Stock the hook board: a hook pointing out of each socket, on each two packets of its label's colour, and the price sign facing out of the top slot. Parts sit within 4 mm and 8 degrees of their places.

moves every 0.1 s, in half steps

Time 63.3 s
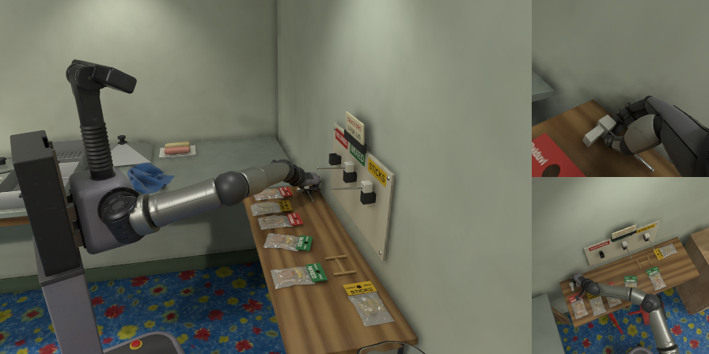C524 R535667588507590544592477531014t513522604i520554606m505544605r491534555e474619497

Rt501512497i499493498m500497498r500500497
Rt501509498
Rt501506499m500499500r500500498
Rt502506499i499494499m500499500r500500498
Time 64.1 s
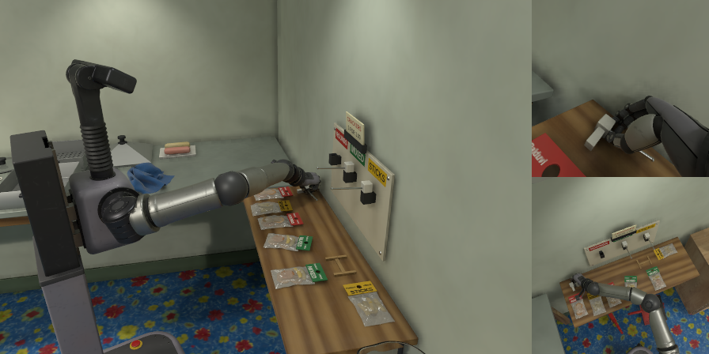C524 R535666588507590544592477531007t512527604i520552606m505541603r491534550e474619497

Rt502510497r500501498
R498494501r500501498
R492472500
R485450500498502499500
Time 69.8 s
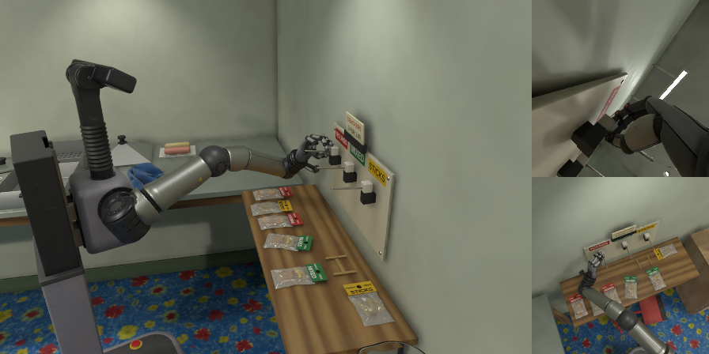C524 R543610542556490418508402518008t513526604i521552606m505540604r491537547e460613528

Rt500497500i500503500m500503500
Rt501496500i500504500m500504500
Rt500493500i500507499m500512500r500499502
Ri499504500m500515501r500499504
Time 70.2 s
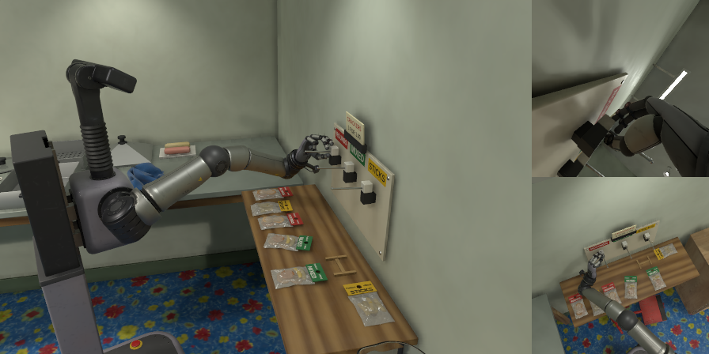C524 R543610542556490418508402518015t513523604i521556606m505544604r491537547e460613528

Rr500499504
Rt500501500r500499504
Rm500503501r500499504
hold
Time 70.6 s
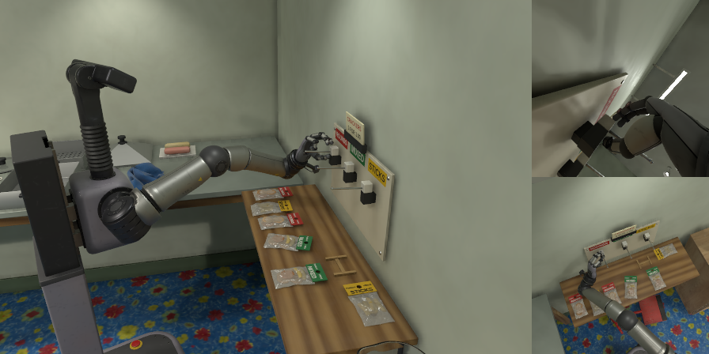C524 R543610542556490418508402518027t513519604i520559606m505558605r491535553e460612528

Rm500501500r500499502
hold
hold
R485500516r500500501
R473502534
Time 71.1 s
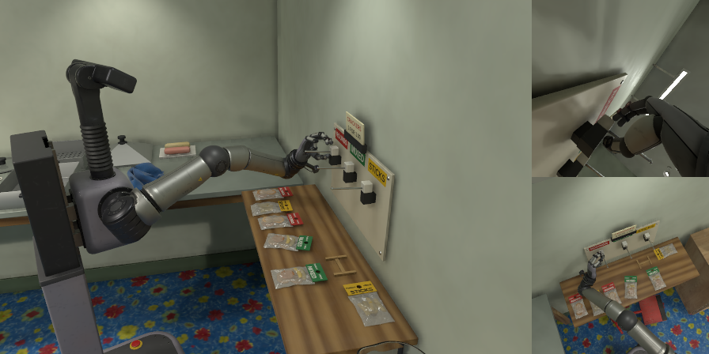C524 R542610542556490418508402518026t513520604i520559606m505559605r491534555e460612528

R465504548
R465504548
R473502536
hold
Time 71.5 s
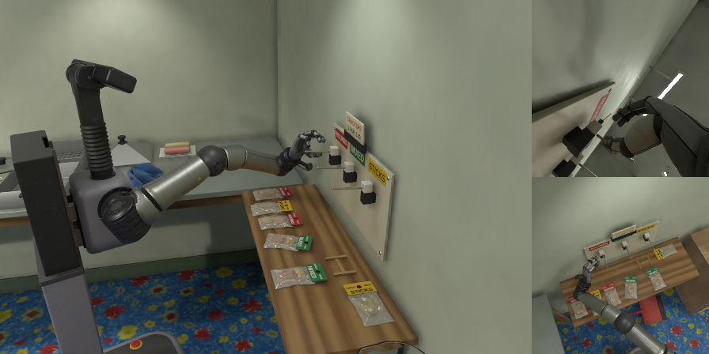C524 R537611549556490418508402518026t513520604i520559606m505559605r491534556e458614532

hold
hold
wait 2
R498492499e502496501
R498478499e502484501
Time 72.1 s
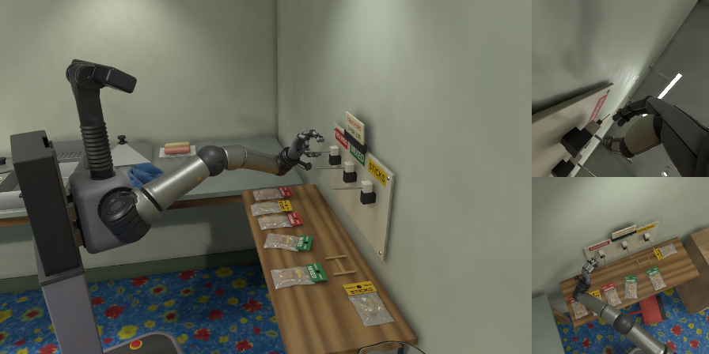C524 R537611550556490418508402518026t513520604i520559606m505559605r491534556e457614532

R498462499e500468500
R498444499e500454500
R498438499e500446500
R498436501e500442500
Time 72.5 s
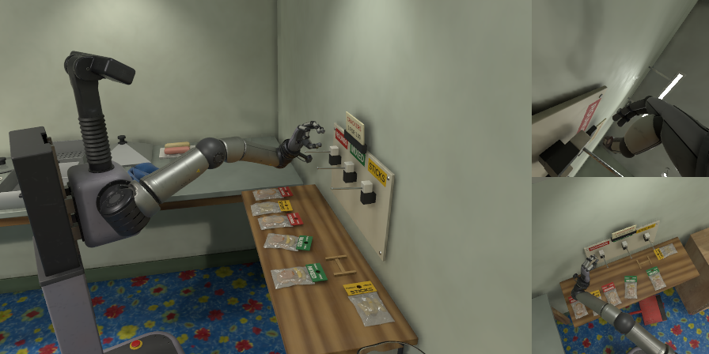C524 R537603550556490418508402518026t513520604i520559606m505559605r491534556e457608532

R496436501e500440500
R496442499e500444500
R496446499e500448500
R498450499e500452500
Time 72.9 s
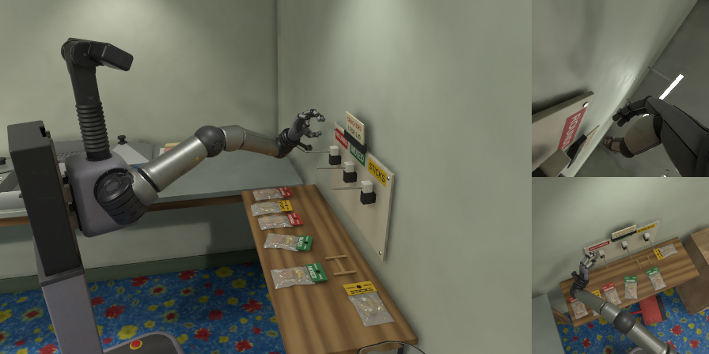C524 R537594550556490418508402518026t513520604i520559606m505559605r491534556e457599532

R498450499e502452501
R498448499e502450501
R498448499e502448501
R498444501e500446500
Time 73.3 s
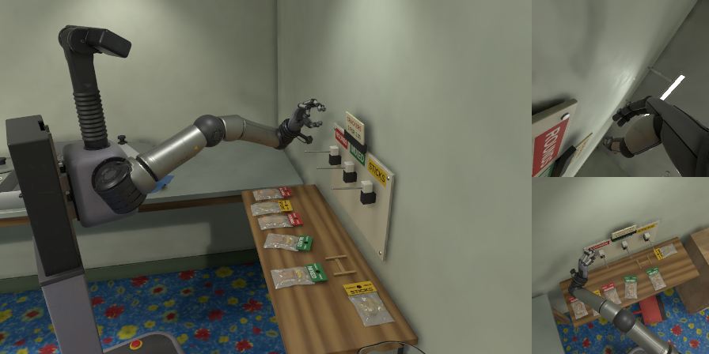C524 R537586550556490418508402518026t513520604i520559606m505559605r491534556e457591532

R496442501e500446500
R496446501e500448500
R496452499e502452501
R498462499e504458501
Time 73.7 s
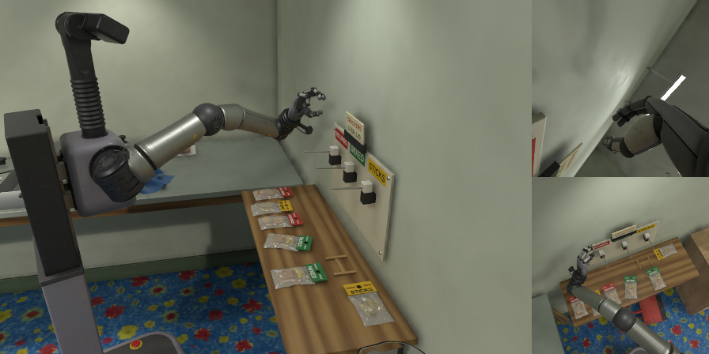C524 R537579550556490418508402518026t513520604i520559606m505559605r491534556e457583532

hold
hold
hold
hold
R496498501t500499500i500501499m500501500
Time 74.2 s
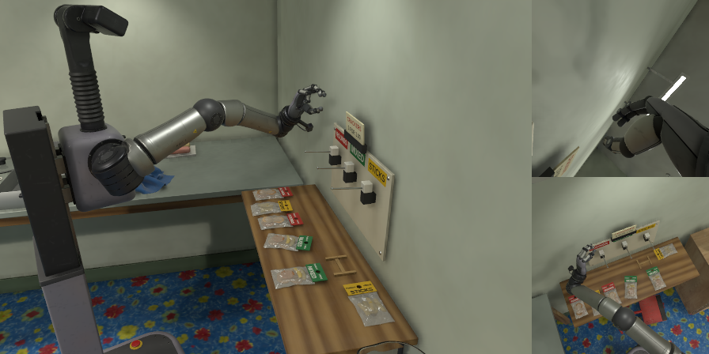C524 R537577550556490418508402518026t513520604i520559606m505559605r491534556e458580532

R493506504496494505500t500490500i500509499m500509500
R490516507495486511500t500482500i500518500m500517500
R488528513491478518500t500476500i500524500m500524500
R483538516489470524500i500517500
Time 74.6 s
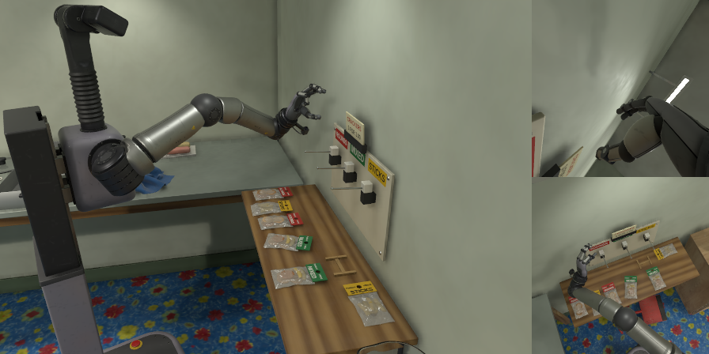C524 R536580551562491422512403522068t513499605i520581606m506580606r491534556e457576531

R480546519488464528500
R478550519487462530500
R476550518487460530500
R477548516487460530500
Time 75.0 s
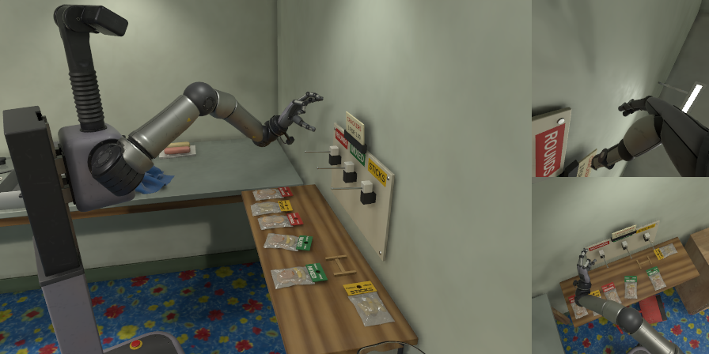C524 R534588555578496437522408532079t513494604i520585605m506585605r491534556e454568528

R477548516487460532500
R477548516487462532500
R475548516487462532500
R475548516487462532500
